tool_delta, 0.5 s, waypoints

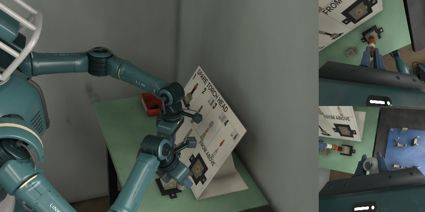R 94 1025 1101, 42 85 32, 61 0 -79, 26. L 56 1064 1301, 0 100 0, -42 0 -91, 11. Base. Camera 1239, 1 57 82, 100 -2 0

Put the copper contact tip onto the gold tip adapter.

R500500499500500500474 L500500499500500451515 B500500500
